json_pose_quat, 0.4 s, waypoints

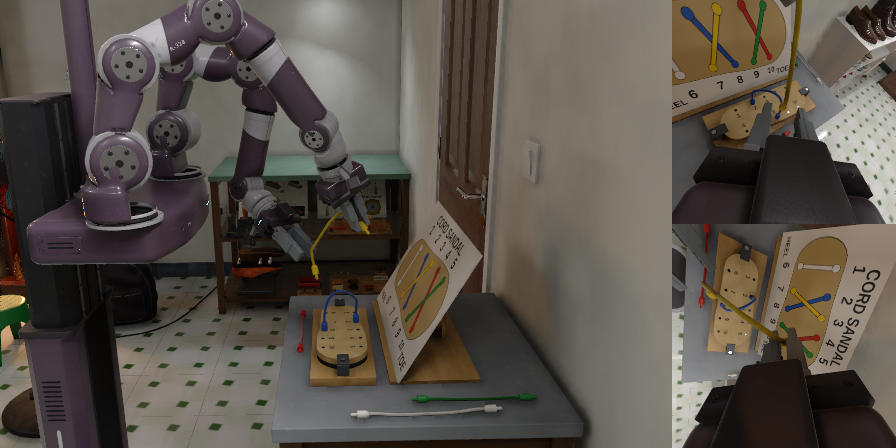R 480 -5 1090, 35 29 -89, 78 44 45, 12. L 360 51 1007, 62 -58 -53, -63 -77 11, 34. Base. Camera 428 -1221 1433, 0 96 -27, 100 -1 -1
{"right": {"position": [0.480, -0.005, 1.090], "rotation": [0.083, 0.483, 0.844, 0.217], "gripper": 0.012}, "left": {"position": [0.360, 0.051, 1.007], "rotation": [0.206, 0.832, -0.270, 0.438], "gripper": 0.034}, "base": [0.000, 0.000, 0.000]}

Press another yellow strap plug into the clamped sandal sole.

{"right": {"position": [0.480, -0.006, 1.090], "rotation": [0.082, 0.483, 0.844, 0.217], "gripper": 0.000}, "left": {"position": [0.382, 0.030, 0.987], "rotation": [0.218, 0.820, -0.276, 0.452]}}
